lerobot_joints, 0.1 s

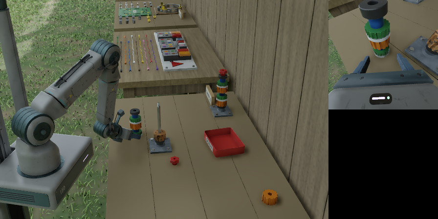R joints -60 59 11 127 1 -61 -11, 232 504 32, 27 78 -57, 95 -33 -1, 80. Torso joints 593. Base. Camera 787 -1048 1006, -21 86 -46, 97 23 -3
{"j1.pos": -60.4, "j2.pos": 59.0, "j3.pos": 11.0, "j4.pos": 127.0, "j5.pos": 1.5, "j6.pos": -60.6, "j7.pos": -11.0, "grip.pos": 73, "t1.pos": 592.7, "forward.pos": 0.0, "left.pos": 0.0, "turn_left.pos": 0.0}

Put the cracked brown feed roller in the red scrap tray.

{"j1.pos": -56.5, "j2.pos": 54.5, "j3.pos": 9.9, "j4.pos": 131.8, "j5.pos": 2.0, "j6.pos": -58.3, "j7.pos": -9.3, "grip.pos": 73, "t1.pos": 592.5, "forward.pos": 0.0, "left.pos": 0.0, "turn_left.pos": 0.0}
